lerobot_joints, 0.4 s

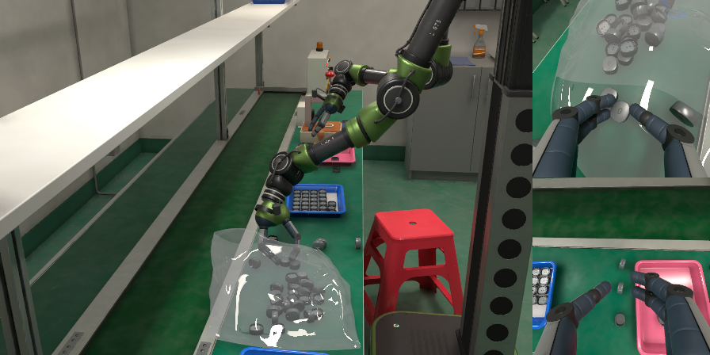R joints 38 -4 92 48 -99 36, 468 -352 152, 52 7 -85, 14 -99 0, 26, tips 0 -22 145, 12 21 147, -12 21 147. L joints -1 16 44 -53 -50 -143, 484 350 20, -34 50 -80, 92 34 -18, 21, tips 0 19 145, 12 -16 146, -12 -21 147. Torso joints 776. Base. Camera 304 1668 749, 16 -92 -36, -99 -16 -2
{"right_j1.pos": 37.8, "right_j2.pos": -3.6, "right_j3.pos": 91.7, "right_j4.pos": 48.3, "right_j5.pos": -99.2, "right_j6.pos": 35.6, "right_grip.pos": 21, "right_thumb_x.pos": 0.0, "right_thumb_y.pos": -22.1, "right_thumb_z.pos": 145.2, "right_index_x.pos": 11.5, "right_index_y.pos": 20.8, "right_index_z.pos": 146.6, "right_middle_x.pos": -11.5, "right_middle_y.pos": 20.8, "right_middle_z.pos": 146.6, "left_j1.pos": -0.9, "left_j2.pos": 15.6, "left_j3.pos": 43.9, "left_j4.pos": -53.1, "left_j5.pos": -49.6, "left_j6.pos": -142.7, "left_grip.pos": 17, "left_thumb_x.pos": 0.0, "left_thumb_y.pos": 19.3, "left_thumb_z.pos": 144.9, "left_index_x.pos": 11.5, "left_index_y.pos": -16.4, "left_index_z.pos": 145.5, "left_middle_x.pos": -11.5, "left_middle_y.pos": -21.3, "left_middle_z.pos": 146.7, "t1.pos": 776.2, "forward.pos": 0.0, "left.pos": 0.0, "turn_left.pos": 0.0}

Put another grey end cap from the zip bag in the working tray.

{"right_j1.pos": 37.9, "right_j2.pos": -3.6, "right_j3.pos": 91.7, "right_j4.pos": 48.3, "right_j5.pos": -99.2, "right_j6.pos": 35.6, "right_grip.pos": 21, "right_thumb_x.pos": 0.0, "right_thumb_y.pos": -22.4, "right_thumb_z.pos": 145.3, "right_index_x.pos": 11.5, "right_index_y.pos": 20.5, "right_index_z.pos": 146.2, "right_middle_x.pos": -11.5, "right_middle_y.pos": 20.5, "right_middle_z.pos": 146.2, "left_j1.pos": -0.8, "left_j2.pos": 13.7, "left_j3.pos": 49.5, "left_j4.pos": -50.8, "left_j5.pos": -51.8, "left_j6.pos": -146.4, "left_grip.pos": 5, "left_thumb_x.pos": 0.0, "left_thumb_y.pos": 17.9, "left_thumb_z.pos": 144.8, "left_index_x.pos": 11.5, "left_index_y.pos": -16.6, "left_index_z.pos": 145.7, "left_middle_x.pos": -11.5, "left_middle_y.pos": -15.8, "left_middle_z.pos": 145.5, "t1.pos": 776.2, "forward.pos": 0.0, "left.pos": 0.0, "turn_left.pos": 0.0}
